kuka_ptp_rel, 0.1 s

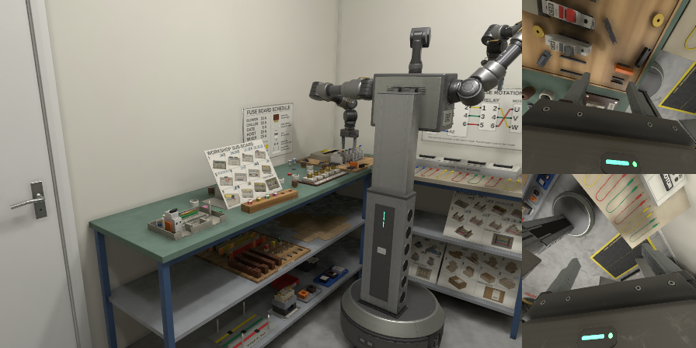R joints -30 147 61 116 -77 47 100, 422 -260 530, -1 0 -100, 90 -44 -1, 110. L joints 74 85 -98 122 -70 -14 -49, 308 504 137, 0 0 -100, 10 -99 0, 66. Torso joints 902. Base. Camera -1951 -826 635, 71 66 -25, 68 -73 -1

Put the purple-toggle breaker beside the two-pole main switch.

R: PTP_REL {A1 0.08, A2 -0.07, A3 0.07, A4 0.16, A5 0.00, A6 0.03, A7 0.13}
L: PTP_REL {A1 -0.01, A2 0.10, A3 0.00, A4 0.12, A5 0.03, A6 -0.04, A7 0.01}
SET_base({forward 3.9, left 0.0, turn_left -0.06})
